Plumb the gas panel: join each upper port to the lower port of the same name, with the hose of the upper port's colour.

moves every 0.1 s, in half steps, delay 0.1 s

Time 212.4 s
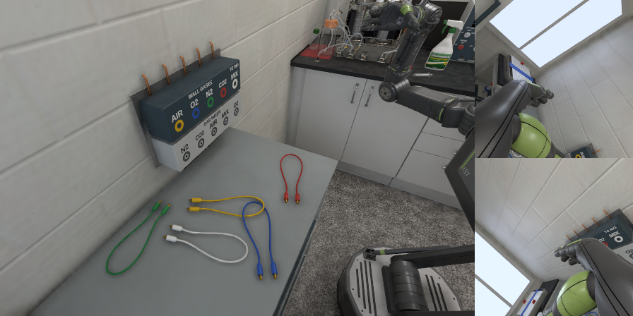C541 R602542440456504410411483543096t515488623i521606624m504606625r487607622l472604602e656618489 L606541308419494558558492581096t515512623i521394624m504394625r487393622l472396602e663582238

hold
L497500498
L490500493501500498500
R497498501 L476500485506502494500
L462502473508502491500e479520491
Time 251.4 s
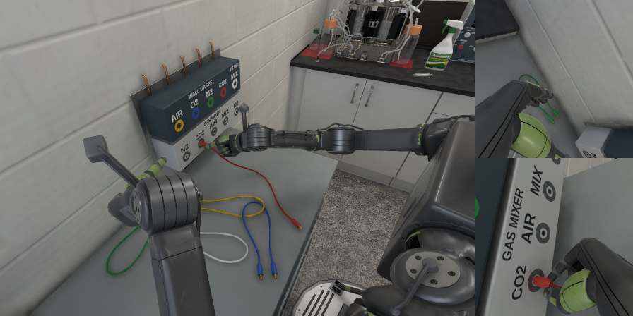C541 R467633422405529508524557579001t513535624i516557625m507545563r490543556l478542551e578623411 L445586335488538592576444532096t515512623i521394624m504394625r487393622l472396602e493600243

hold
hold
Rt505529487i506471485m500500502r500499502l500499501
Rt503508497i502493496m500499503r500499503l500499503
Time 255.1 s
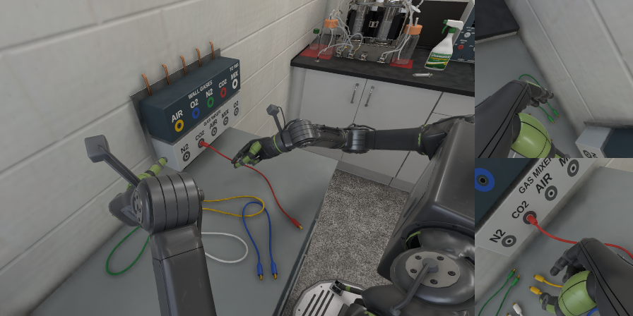C541 R492629392421545458476541588017t515525624i515569625m506543574r491541566l479539560e596631421 L446586335488538592576444532096t515512623i521394624m504394625r487393622l472396602e493600243

R513510454513464499500e506488513
R513510454513464499500
R513510454513466499500
R513512454513466501500
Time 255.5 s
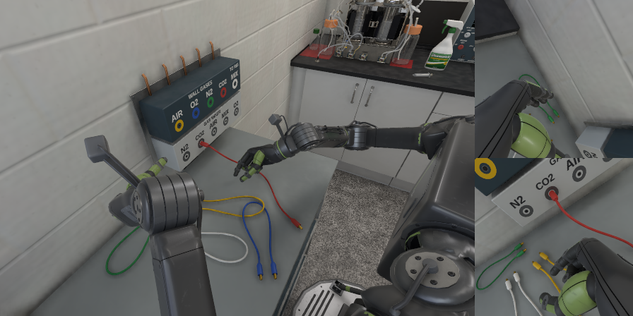C541 R495633379438552441451533581017t515525624i515569625m506543574r491541566l479539560e598629423 L446586335488538592576444532096t515512623i521394624m504394625r487393622l472396602e493600243

R513512454512464503500
R513514454511464502500
R513514454512466503500
R511514453512466503500
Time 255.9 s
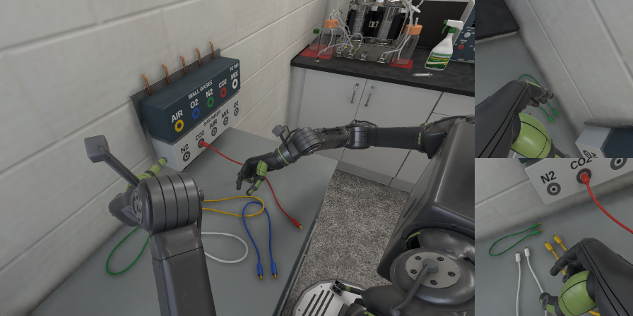C541 R497636370452557433433526570017t515525624i515569625m506543574r491541566l479539560e598629424 L446586335488538592576444532096t515512623i521394624m504394625r487393622l472396602e493600243

R511514453511464505500e493488503
R513516454511464505500
R513518454512464508500
R513518451510466507500
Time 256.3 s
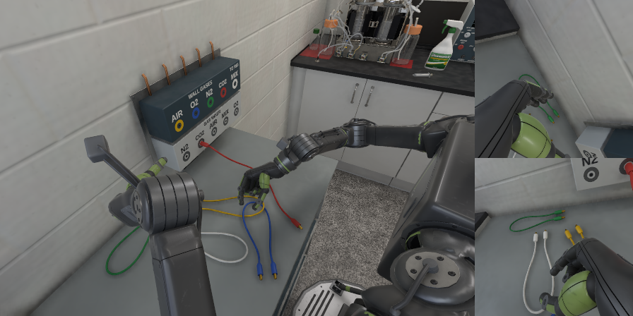C541 R500640358471562427414517549017t515525624i515569625m506543574r491541566l479539560e596627424 L446586335488538592576444532096t515512623i521394624m504394625r487393622l472396602e493600243

R513518451509466508500
R513518451509464508500
R513520454509464508500
R513520454508464510500
